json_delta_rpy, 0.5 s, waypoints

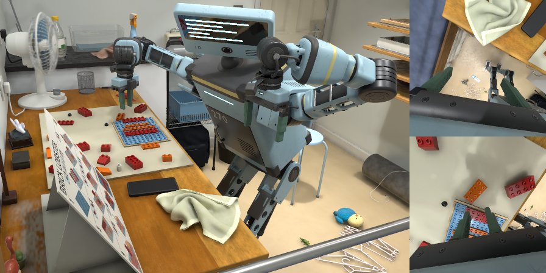R 382 -331 77, 0 0 -100, -94 -35 0, 33. L 333 384 227, 0 0 -100, 0 -100 0, 110. Base. Camera 1057 1035 645, -57 -71 -42, -79 61 5

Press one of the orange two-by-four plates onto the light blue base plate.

{"right": {"position": {"x": 8.2, "y": -25.1, "z": -3.7}, "rotation": {"roll": 0.1, "pitch": -0.2, "yaw": -39.9}}, "left": {"position": {"x": 0.1, "y": 0.1, "z": 0.0}}, "base": {"forward": -0.1, "left": -0.1, "turn_left": 0.0}}
